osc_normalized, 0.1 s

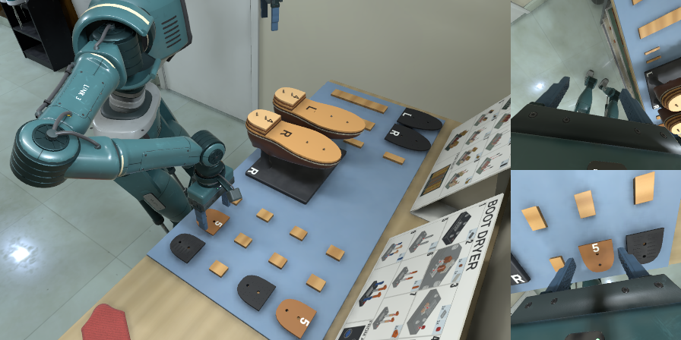R 241 -377 58, 1 0 -100, -56 -83 0, 78. L 378 230 279, 1 1 -100, 30 -95 0, 92. Base. Camera 348 -972 786, -1 72 -70, 100 1 0

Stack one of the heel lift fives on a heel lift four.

[0.000, -0.003, -0.022, 0.000, 0.000, 0.000, -0.42, 0.000, 0.000, 0.000, 0.000, 0.000, 0.000, -0.68, 0.000, 0.000, 0.000]
